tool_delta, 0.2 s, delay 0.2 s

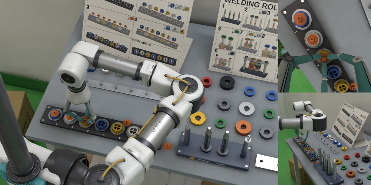R -254 1430 852, 0 100 -1, 96 0 26, 16, tips 0 -15 198, 12 7 198, -13 6 198. Base. Camera 1468, -4 83 56, 100 4 0

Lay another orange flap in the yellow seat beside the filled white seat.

R500500501500500500515t500493502i507504502m493505502 B500500500
